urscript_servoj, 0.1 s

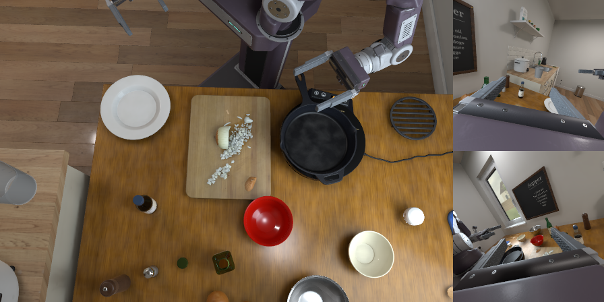R joints 23 34 130 78 89 27, 376 -44 426, 20 98 -7, 95 -21 -21, 110. L joints 110 40 120 52 98 11, 194 413 414, 95 -31 -7, -31 -95 -8, 110. Torso joints 755. Camera 635 552 1224, -19 -19 -96, -73 69 1
servoj([0.4041, 0.6019, 2.2773, 1.3578, 1.5549, 0.4692]) # right
rq_move(0) # right
servoj([1.9238, 0.7029, 2.0948, 0.9124, 1.7144, 0.1911]) # left
rq_move(0) # left
set_torso([0.755])

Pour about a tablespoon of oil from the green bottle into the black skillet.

servoj([0.4068, 0.5870, 2.2784, 1.3550, 1.5583, 0.4830]) # right
servoj([1.9268, 0.6911, 2.0952, 0.9110, 1.7221, 0.2000]) # left
set_torso([0.731])
